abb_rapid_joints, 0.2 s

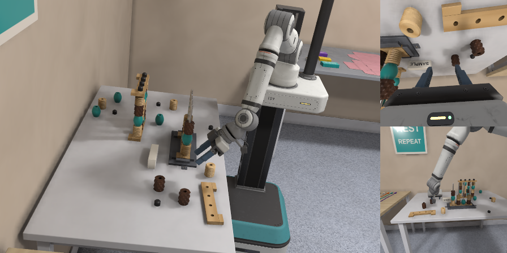R joints 18 59 92 100 -38 -47, 632 -326 120, 10 -66 -74, 99 15 0, 57. Torso joints 602. Base. Camera 1951 -324 916, -89 -3 -46, -10 99 12
MoveAbsJ [18.0,58.5,91.6,100.3,-37.6,-47.1], vmax, fine, tool0;
g_MoveTo 57.0;
Set_torso [601.8];
Set_base [0.0,0.0,0.0];

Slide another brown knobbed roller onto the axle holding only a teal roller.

MoveAbsJ [17.2,63.9,78.9,109.2,-39.4,-58.6], vmax, fine, tool0;
